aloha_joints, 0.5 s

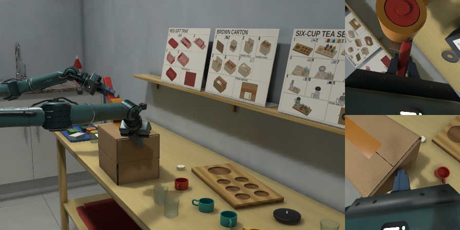R joints 92 19 -99 53 -65 48 -31, 681 -47 172, 35 53 -77, 84 -54 1, 0. L joints 75 63 -59 88 -104 45 -128, 655 350 310, 84 -26 -47, -10 78 -62, 23. Torso joints 360. Base. Camera 263 -1509 616, 35 91 -21, 94 -35 1
[1.306, 1.092, -1.037, 1.537, -1.819, 0.780, -2.241, 0.21, 1.598, 0.327, -1.727, 0.932, -1.129, 0.839, -0.545, 0.00, 0.360, 0.000, 0.000, 0.000]

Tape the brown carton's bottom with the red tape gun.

[1.423, 1.004, -1.074, 1.562, -1.977, 0.952, -2.182, 0.00, 1.595, 0.324, -1.723, 0.933, -1.125, 0.838, -0.548, 0.00, 0.360, 0.000, 0.000, 0.000]
